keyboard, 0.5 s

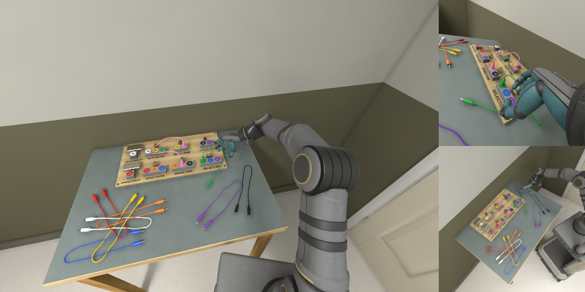R 11 547 491, -34 89 -31, -76 -6 65, 16, tips 14 20 91, 14 59 91, 5 37 63. Base. Camera 654, 0 71 70, 100 0 0

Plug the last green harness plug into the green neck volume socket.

> d13 f20 s8 k9 e2 j5
